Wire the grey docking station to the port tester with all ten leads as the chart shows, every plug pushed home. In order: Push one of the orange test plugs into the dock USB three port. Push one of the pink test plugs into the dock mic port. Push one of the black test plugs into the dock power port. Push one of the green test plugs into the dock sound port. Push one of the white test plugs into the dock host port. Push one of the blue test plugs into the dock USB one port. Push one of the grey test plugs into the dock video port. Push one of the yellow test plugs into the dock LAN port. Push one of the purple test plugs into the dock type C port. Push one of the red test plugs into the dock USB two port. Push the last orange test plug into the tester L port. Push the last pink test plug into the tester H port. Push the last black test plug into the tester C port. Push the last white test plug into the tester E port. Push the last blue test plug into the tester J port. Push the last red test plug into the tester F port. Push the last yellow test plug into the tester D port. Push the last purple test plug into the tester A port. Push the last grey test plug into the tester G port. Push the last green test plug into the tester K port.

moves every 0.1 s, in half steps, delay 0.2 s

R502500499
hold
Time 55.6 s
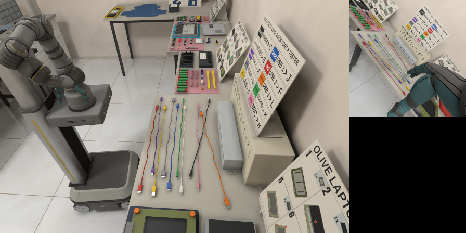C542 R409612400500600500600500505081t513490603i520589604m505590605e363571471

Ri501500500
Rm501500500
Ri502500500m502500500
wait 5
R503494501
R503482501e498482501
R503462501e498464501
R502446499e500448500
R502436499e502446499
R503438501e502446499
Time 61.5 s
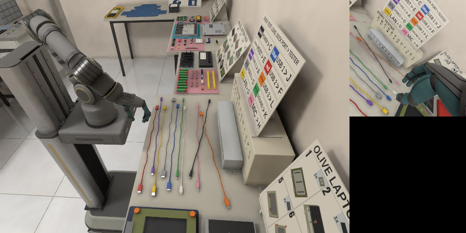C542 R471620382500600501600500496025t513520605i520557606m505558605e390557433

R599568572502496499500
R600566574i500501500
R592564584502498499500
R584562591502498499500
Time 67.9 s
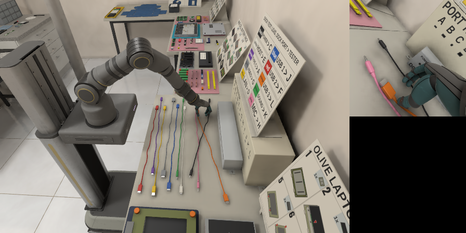C542 R534691464500600504600500506030t507515605i520558605m505558606e471583426

Rt512500501
Rt512501501
Rt512502500
Rt511503500
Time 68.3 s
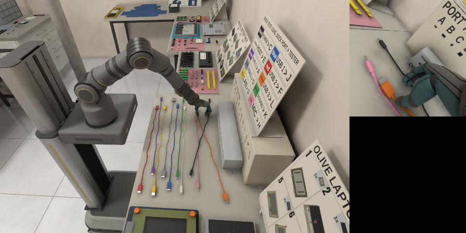C542 R534691464499600504600500506030t510515605i520558605m505558606e471582426

Rt507504500i500498500m500498500
Rt502507500i500495500m500494500
R500510507t501507500i500495500
Rt501508500i500494500m500494500
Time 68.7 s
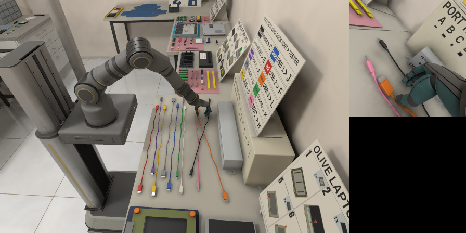C542 R533691464499600505600501506027t512517605i520556605m505556606e471582426

R502510503t502503500i500494500m500494500
Rt503503499i500494500m500494500
Ri500494499m500494499
Ri500494500m500494500
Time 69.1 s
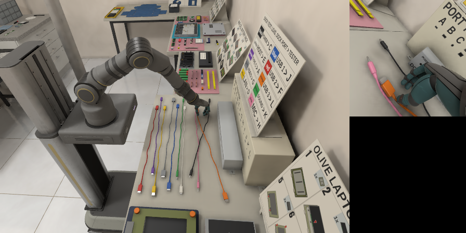C542 R533691465499600505600501506019t510518605i520550606m505549606e471582426

Ri500495500m500495500
Ri500495499m500495500
Ri499495498
Rt503509499i499497499m500498498
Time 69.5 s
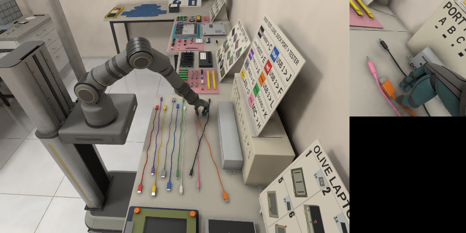C542 R533691465499600505600501506013t510517604i521543606m505543606e471583426

Rt503504500i500501501m500499500
Rt503506500i500499500
Rt504513498i499498499m500496499
Rt503505500i500497499m500498500
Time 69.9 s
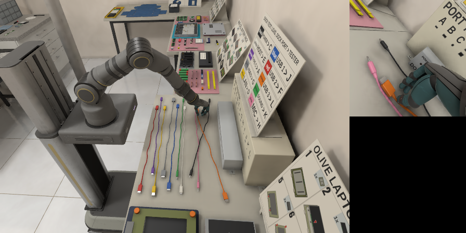C542 R533691465499600505600501506010t510518604i520541605m505540605e471583426

Rt504512498i499498499m500498498
Rt503504500i501502501m500500501
Rt503507499i500501500m500499500
Rt504514497i499498499m499497498
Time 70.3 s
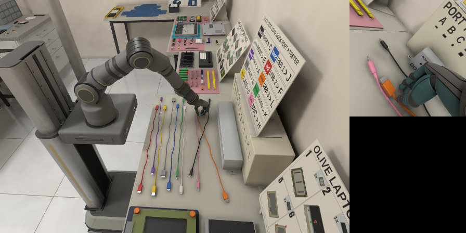C542 R533691465499600505600501506006t510519604i519538604m505537604e471583426

Rt503505500i500501500m500501500
Rt503508499i500501500m500499500
Rt503514497i499499499m500497499
Rt504521494i498494498m499493496
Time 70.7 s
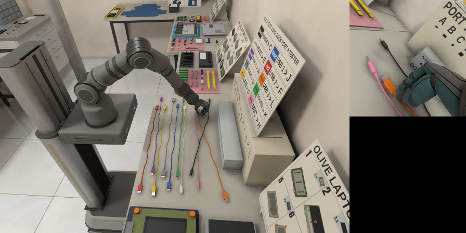C542 R533691465499600505600501506004t510521604i519539604m505537604e471583426

Rt504522494i498494498m499494496
Ri499495498
Rt501496502i502502501m501504503
Rt501502500i501502500m500502501
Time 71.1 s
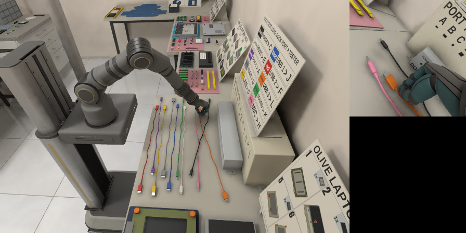C542 R533691465499600505600500506000t512529603i518536603m504534603e471583426

Rt501501500i501504501m501504501
Rt501497501i501510503m501513502
Rt500494501i501515502m501518501
Rt500493501i500516501m500516500
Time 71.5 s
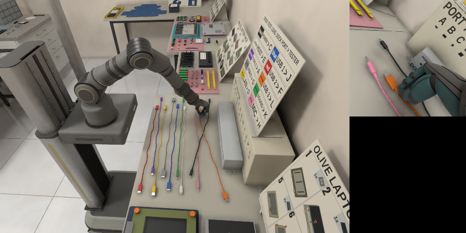C542 R533691465500600505600500506000t512528603i520539604m505537604e471583426

R500508500t501492501i500514500m500511499
Rt501492501i500507499m500505500
Rt501491502
Rt501491502
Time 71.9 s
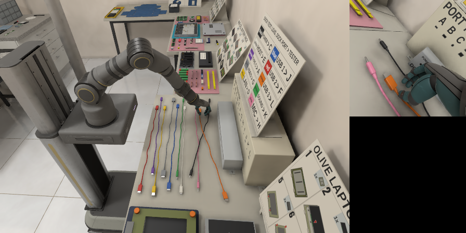C542 R534691465500600505600500506017t512526603i520557606m506556605e471583426

Rt501490502
Rt501489502
Rt501489502
Rt501488502
Rt501488502
Rt501487502
R496490500t501486502
R496468500
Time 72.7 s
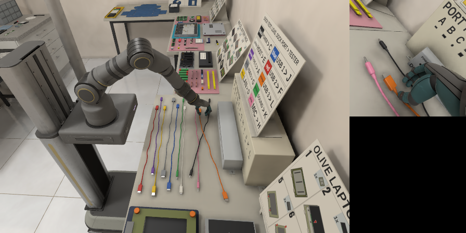C542 R534691465500600505600500506020t513525604i520557605m506557605e471583426

R498448501t500488502
R500436500t499503500
R500452500t499508499
R500472500t500509499
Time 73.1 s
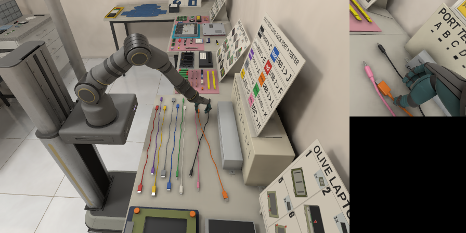C542 R533685465500600505600500506033t513511606i520557605m506557605e469579427

Rt500506499
hold
hold
R492512510500506500500
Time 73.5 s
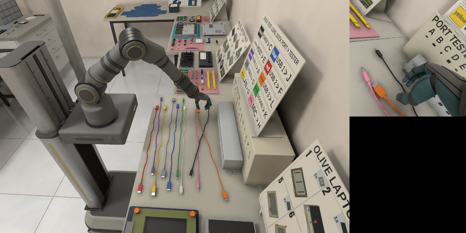C542 R533681465500600505600500506023t513521605i520557605m506557605e465575428

R483526522500512500500
R477538531500518500500
R477544534500520500500
R485546524
R490546514e523536507
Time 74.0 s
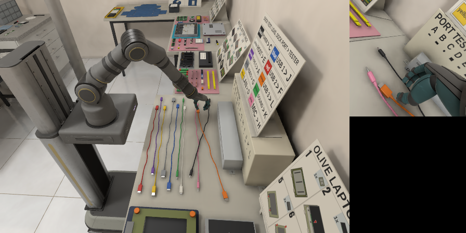C542 R531684468500600505600500500023t513521605i520557605m506557605e467577430

R497532502
hold
Rt500499500i500499500m500497500
Ri500497500m500495500
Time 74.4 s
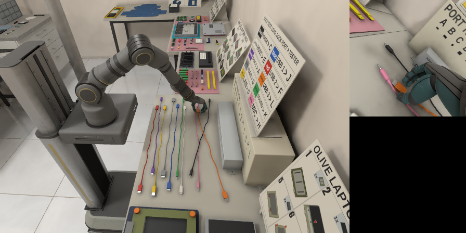C542 R529691471500600505600500494023t512522604i520557605m506557605e471582432

hold
Ri500497500m500495500
Rt500498500i500497500m500495500
Ri500497500m500495500
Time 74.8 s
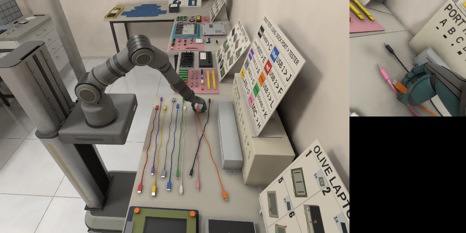C542 R529691471500600505600500494020t513522604i520555605m506553605e471583432

Ri500497500m500495500
Rt500498501i500496500m500495500
R499508498500500500500m500501500
Ri500496500
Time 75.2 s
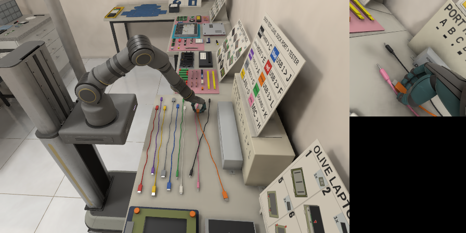C542 R529691471500600505600500494016t513521603i520552605m506548605e471583432

Ri500496501
Ri500496500
Rt500504500i499499499m500497499
Rt501512498i498495498m499493498
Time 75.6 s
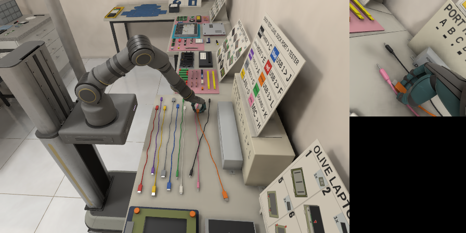C542 R529691471500600505600500494014t513521604i521548606m506548605e471583432

Rt501518495i498492496m499491496
Rt502519495m499491496
R502508499i498491497m499491496
hold
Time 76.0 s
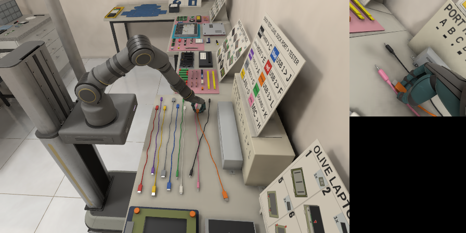C542 R529691471500600505600500494011t513523604i520547605m505546605e471583432

Rt502519494i498491497
Rm500491495
hold
hold
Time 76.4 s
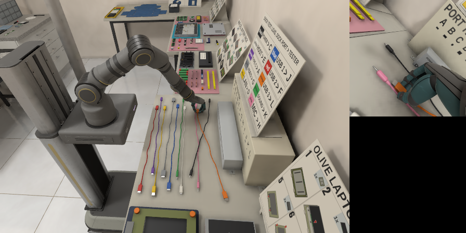C542 R529691471500600505600500494011t513523604i520547605m504546605e471583432

R503482493500512500500
R503460486500524500500
R504450476499534498500
R502456470499538498500
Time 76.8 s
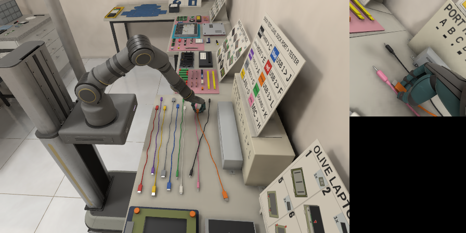C542 R529691471500600505600500493011t513523604i520547605m505546605e471582432

R505472463500542500500
R506484461500544500500
R506492454500544500500
R507494448500544500500
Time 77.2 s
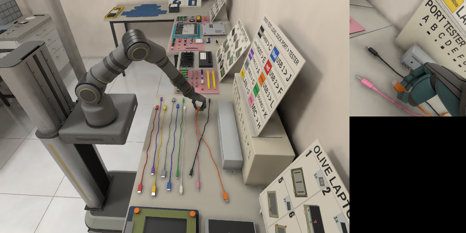C542 R530683467502600504596500471011t513523604i520547605m505546605e467578432

R508494445500546500500
R508494445500546500500
R508494445500546500500
R507494444500546500500
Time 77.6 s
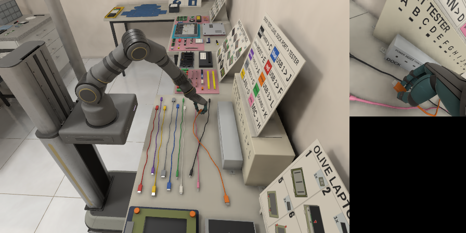C542 R531682458503600504585500447011t513523604i520547605m505546605e467577432

R507496444500546500500
R507496444500546500500
R508496445500544500500
R507496444500544500500
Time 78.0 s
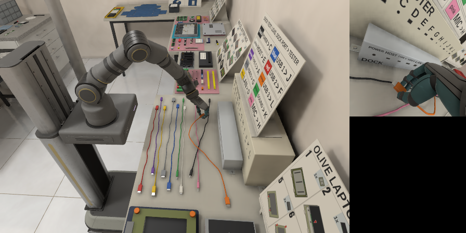C542 R532681449504600504567500426011t513523604i520547605m505546605e468578430

R506496435500546500500
R506498425500546500500
R507498410500546500500
R505500397498544501500
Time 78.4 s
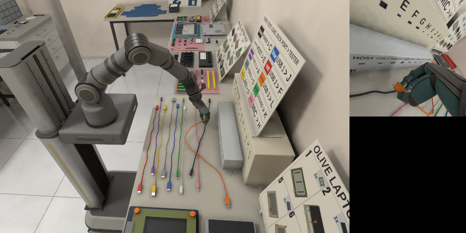C542 R533681439505600502545500411011t513523604i520547605m505546605e469580428

R503502389498544501500
R500504388500544500500
R502504396500546500500
R505506407500544500500
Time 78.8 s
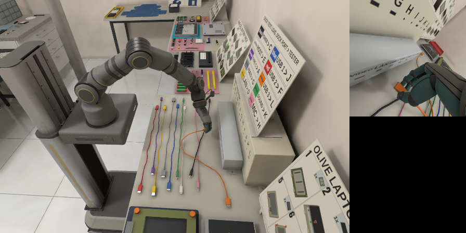C542 R534681420505600501516500401011t513523604i520547605m505546605e471583422

R520508428500532500500
R533510448
R531508471
hold
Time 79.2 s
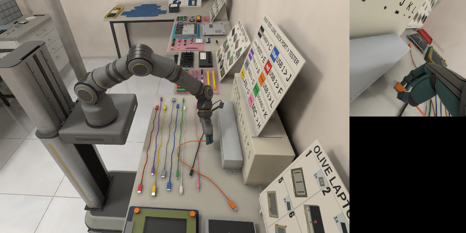C542 R535682407505600500494500400011t513523604i520547605m505546605e472586418

R505500497
hold
hold
R502498496497508502500
